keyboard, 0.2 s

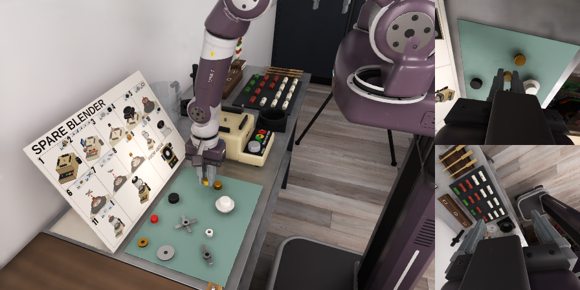R 398 262 1195, 0 100 1, 82 0 -58, 94. L -34 581 646, 0 100 0, 94 0 -35, 17. Base. Camera 632, 0 58 81, 100 1 0

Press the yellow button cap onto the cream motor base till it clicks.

L> d25 r26 w31 x17
